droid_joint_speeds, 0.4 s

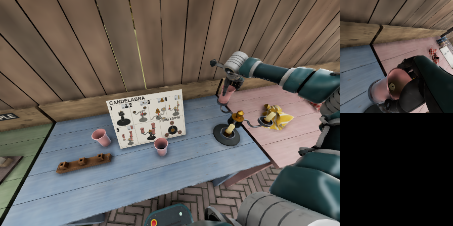R joints 117 67 -123 89 -118 76 -99, 575 -481 261, -2 -3 -100, 55 -83 1, 60, tips 15 10 124, 21 86 125, 4 85 125, -13 78 122, -28 80 109. Torso joints 761. Base. Camera 131 -26 662, 66 -16 -74, -25 -97 0

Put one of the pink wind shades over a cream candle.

[0.03, 0.00, 0.02, 0.00, 0.01, 0.03, -0.03, 0.10, 0.000, -0.040, 0.000, 0.000, 0.028, 0.000, -0.001, 0.035, 0.000, 0.000, 0.047, -0.002, 0.000, 0.043, -0.010, 0.000, 0.000, 0.000, 0.000]
